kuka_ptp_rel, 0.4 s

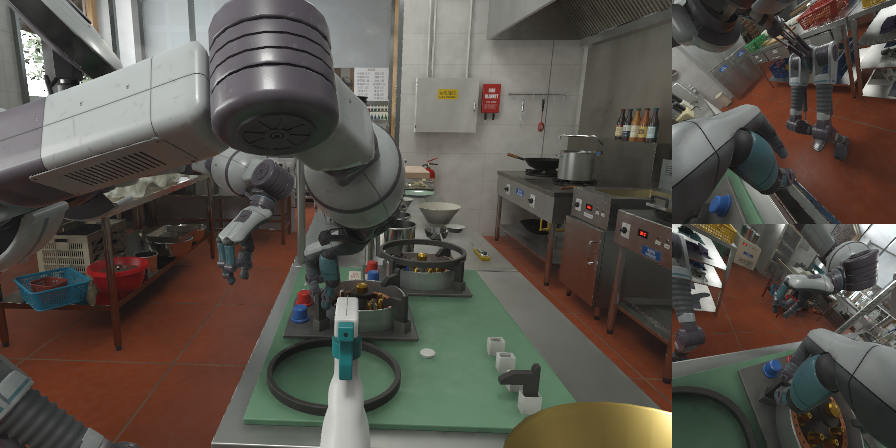R joints 142 25 -123 106 -32 41 101, 585 82 91, -1 8 -100, -51 86 7, 0, tips 22 46 153, 25 72 155, 9 55 78. L joints 108 81 -84 136 119 -76 -78, 386 260 88, 0 0 -100, 60 80 0, 9, tips 21 -37 153, 23 -79 155, 9 -54 92. Torso joints 365. Camera 530 -848 466, 8 97 -22, 100 -9 1

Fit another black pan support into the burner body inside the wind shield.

R: PTP_REL {A1 1.94, A2 0.76, A3 0.93, A4 0.51, A5 0.86, A6 1.32, A7 0.96}
R: SET_thumb({thumb_x -2.0, thumb_y -11.1, thumb_z 3.0})
R: SET_index({index_x -0.9, index_y 10.0, index_z 3.0})
L: PTP_REL {A1 0.01, A2 0.02, A3 0.01, A4 0.07, A5 -0.02, A6 0.02, A7 0.06}
L: GRIP(8.8)
